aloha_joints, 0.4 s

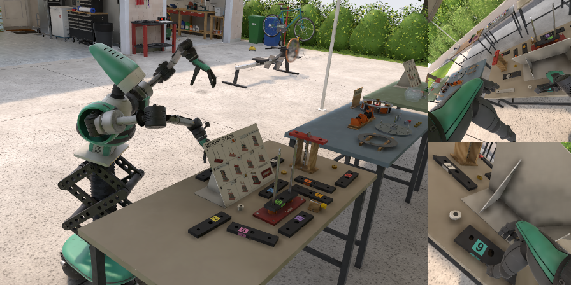R joints 119 11 -116 92 68 -74 108, 569 22 60, 2 3 -100, 94 -34 1, 74, tips 15 3 124, 21 92 126, 4 92 126, -12 90 122, -27 90 109. L joints 149 60 -89 105 97 -98 46, 458 232 417, 0 0 -100, -100 0 0, 96, tips 15 12 123, 21 -106 124, 4 -106 125, -13 -107 122, -28 -104 102. Torso joints 183. Base. Camera 855 -1804 907, -14 92 -37, 98 17 5
[2.596, 1.040, -1.553, 1.824, 1.701, -1.712, 0.796, 1.00, 0.015, 0.012, 0.123, 0.021, -0.106, 0.124, 0.004, -0.106, 0.125, -0.013, -0.107, 0.122, -0.028, -0.104, 0.102, 2.074, 0.186, -2.022, 1.605, 1.190, -1.284, 1.884, 0.77, 0.015, 0.003, 0.124, 0.021, 0.092, 0.126, 0.004, 0.092, 0.126, -0.012, 0.090, 0.122, -0.027, 0.090, 0.109, 0.183, 0.000, 0.000, 0.000]

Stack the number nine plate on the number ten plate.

[2.593, 1.043, -1.554, 1.828, 1.700, -1.710, 0.797, 1.00, 0.015, 0.012, 0.123, 0.021, -0.106, 0.124, 0.004, -0.106, 0.125, -0.013, -0.107, 0.122, -0.028, -0.104, 0.102, 1.958, 0.189, -2.022, 1.587, 1.081, -1.277, 1.929, 0.72, 0.015, 0.004, 0.124, 0.021, 0.089, 0.126, 0.004, 0.088, 0.125, -0.012, 0.089, 0.122, -0.028, 0.092, 0.108, 0.184, 0.000, 0.000, 0.000]
